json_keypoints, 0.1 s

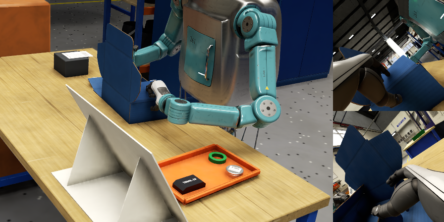R 398 -116 82, 1 100 -8, 100 -1 9, 67, tips 20 7 125, 21 88 125, 8 89 125. L 400 116 89, 0 -77 -64, 1 64 -77, 36, tips 15 -12 124, 15 -82 126, 6 -43 74. Base. Camera 1207 1557 765, -48 -78 -40, -87 48 9
{"right": {"points": [396.3, -235.8, 91.0, 354.6, -115.9, 77.8, 441.3, -116.5, 85.5], "thumb": [19.7, 6.8, 125.1], "index": [21.3, 88.2, 125.4], "middle": [8.2, 89.4, 125.2]}, "left": {"points": [399.6, 208.4, 165.8, 400.2, 133.8, 67.8, 399.6, 98.2, 110.8], "thumb": [15.2, -11.5, 124.2], "index": [15.0, -81.6, 126.0], "middle": [5.9, -43.2, 74.4]}, "base": [0.0, 0.0, 0.000]}

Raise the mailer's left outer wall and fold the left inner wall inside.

{"right": {"points": [396.6, -236.3, 84.8, 353.9, -116.4, 71.8, 442.0, -116.9, 78.1], "thumb": [14.9, 5.8, 124.9], "index": [21.3, 88.2, 125.3], "middle": [4.1, 88.5, 125.7]}, "left": {"points": [400.1, 203.2, 166.5, 400.4, 131.3, 67.3, 400.3, 97.8, 104.0], "thumb": [15.2, -16.5, 124.2], "index": [15.0, -78.1, 124.9], "middle": [5.9, -43.7, 74.2]}, "base": [0.1, 0.0, 0.000]}
